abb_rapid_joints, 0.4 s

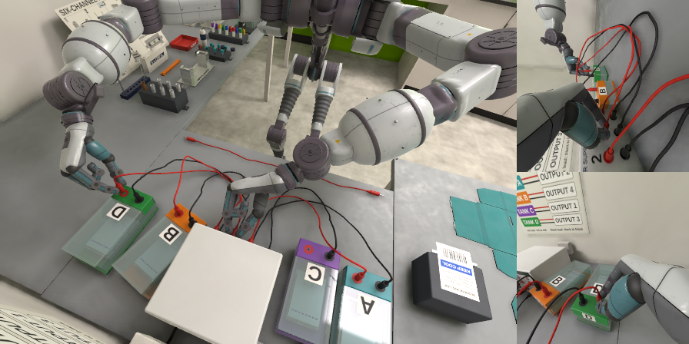R joints 125 56 -94 72 117 -39 16, 949 -347 104, 3 59 -81, 100 0 3, 0, tips 21 44 153, 25 71 155, 9 55 79. L joints 139 31 -121 91 23 -9 22, 942 -16 76, 80 -5 -59, 0 100 -9, 0, tips 22 -45 153, 24 -71 154, 9 -56 79. Torso joints 298. Base. Camera 1173 101 632, -60 -17 -78, -33 94 4
T_ROB_R: MoveAbsJ [124.8,55.5,-94.1,72.2,116.8,-39.2,15.9], vmax, fine, tool0;
T_ROB_R: g_MoveTo 0.0;
T_ROB_R: Set_thumb [21.4,44.0,152.8];
T_ROB_R: Set_index [24.5,70.5,154.8];
T_ROB_R: Set_middle [9.0,55.4,78.8];
T_ROB_L: MoveAbsJ [138.5,30.5,-120.6,91.3,22.6,-9.5,21.7], vmax, fine, tool0;
T_ROB_L: g_MoveTo 0.0;
T_ROB_L: Set_thumb [21.8,-45.2,152.7];
T_ROB_L: Set_index [24.2,-71.1,154.5];
T_ROB_L: Set_middle [8.7,-56.0,78.5];
Set_torso [298.2];
Set_base [0.0,0.0,0.0];

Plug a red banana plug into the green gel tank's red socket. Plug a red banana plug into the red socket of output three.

T_ROB_R: MoveAbsJ [124.5,55.5,-94.0,72.2,116.8,-38.9,15.7], vmax, fine, tool0;
T_ROB_R: Set_thumb [21.4,53.0,150.9];
T_ROB_R: Set_index [25.5,61.9,152.1];
T_ROB_R: Set_middle [9.0,55.2,78.7];
T_ROB_L: MoveAbsJ [138.6,30.2,-120.8,90.7,22.8,-9.1,21.7], vmax, fine, tool0;
T_ROB_L: Set_thumb [24.1,-58.3,148.6];
T_ROB_L: Set_index [26.2,-57.4,149.6];
Set_base [-0.1,0.0,0.0];
